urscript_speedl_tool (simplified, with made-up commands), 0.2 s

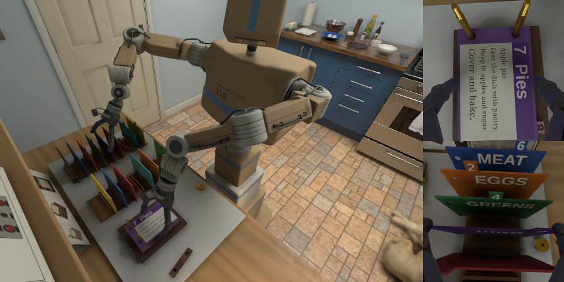R -464 677 738, -43 79 -44, -72 0 70, 126, tips 0 -86 139, 0 85 140. L -173 722 387, -33 88 -35, -72 1 70, 98, tips 0 60 147, 0 -54 147. Base. Camera 786, 2 67 74, 100 -4 0

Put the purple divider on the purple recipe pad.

right: speedl(in_tool([0.000, 0.000, 0.000, 0.00, 0.00, 0.00]), a=5)
right: rq_move(0)
right: set_thumb([0.000, 0.016, 0.011])
right: set_index([0.000, -0.014, 0.005])
left: speedl(in_tool([-0.031, -0.001, 0.053, 0.00, 0.00, 0.00]), a=5)
left: rq_move(88)
left: set_thumb([0.000, 0.000, 0.000])
left: set_index([0.000, 0.000, 0.000])
set_base([0.000, 0.000, 0.00])
